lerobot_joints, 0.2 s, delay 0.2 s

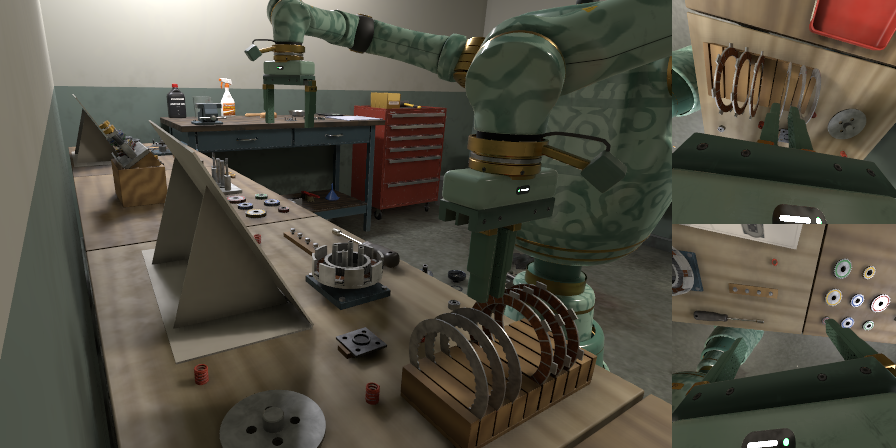R joints 124 58 -112 92 -112 109 -25, 501 -367 262, 0 0 -100, 36 -93 1, 110. L joints 114 34 -125 79 132 -81 -29, 565 259 147, 0 1 -100, 100 1 1, 13. Torso joints 330. Base. Camera 907 526 342, -49 -82 -31, -86 51 2
{"right_j1.pos": 123.7, "right_j2.pos": 58.0, "right_j3.pos": -112.3, "right_j4.pos": 92.1, "right_j5.pos": -111.9, "right_j6.pos": 109.4, "right_j7.pos": -24.7, "right_grip.pos": 100, "left_j1.pos": 114.0, "left_j2.pos": 34.4, "left_j3.pos": -125.0, "left_j4.pos": 79.2, "left_j5.pos": 132.2, "left_j6.pos": -81.2, "left_j7.pos": -29.0, "left_grip.pos": 12, "t1.pos": 329.6, "forward.pos": 0.0, "left.pos": 0.0, "turn_left.pos": 0.0}

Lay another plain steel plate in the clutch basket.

{"right_j1.pos": 123.7, "right_j2.pos": 58.0, "right_j3.pos": -112.4, "right_j4.pos": 92.0, "right_j5.pos": -111.9, "right_j6.pos": 109.4, "right_j7.pos": -24.8, "right_grip.pos": 100, "left_j1.pos": 110.2, "left_j2.pos": 33.9, "left_j3.pos": -124.8, "left_j4.pos": 77.9, "left_j5.pos": 129.3, "left_j6.pos": -78.2, "left_j7.pos": -29.6, "left_grip.pos": 12, "t1.pos": 329.6, "forward.pos": 0.0, "left.pos": 0.1, "turn_left.pos": 0.0}
